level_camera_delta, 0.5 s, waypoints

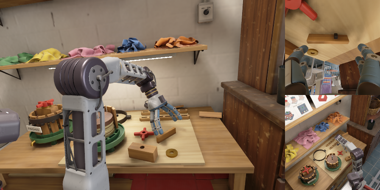R 79 378 688, 37 87 -32, 72 -5 70, 124, tips 18 -69 146, 18 71 147, -18 71 147, -18 -71 147. Base. Camera 458, -3 31 95, 99 11 0

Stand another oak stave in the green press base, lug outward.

R512504512497461520468t500514500i500479500m500480500r500521500 B500500500
